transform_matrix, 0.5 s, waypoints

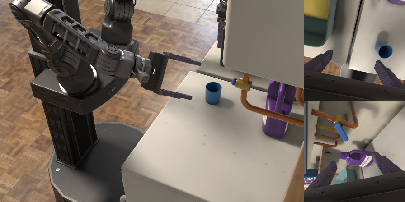R 597 -255 354, 77 50 -38, 0 -61 -79, 94. L 549 198 218, 0 0 -100, 0 -100 0, 110. Camera 994 -1211 1209, -36 65 -67, 89 46 -4
right matrix: 0.633 0.000 0.774 0.597 -0.615 -0.607 0.503 -0.255 0.470 -0.794 -0.384 0.354; gripper: 0.094
left matrix: 1.000 0.000 -0.001 0.549 0.000 -1.000 0.001 0.198 -0.001 -0.001 -1.000 0.218; gripper: 0.110

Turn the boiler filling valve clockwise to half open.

right matrix: 0.632 -0.001 0.775 0.597 -0.616 -0.608 0.502 -0.255 0.470 -0.794 -0.385 0.354; gripper: 0.110
left matrix: 1.000 0.000 0.000 0.549 0.000 -1.000 0.000 0.198 0.000 0.000 -1.000 0.218
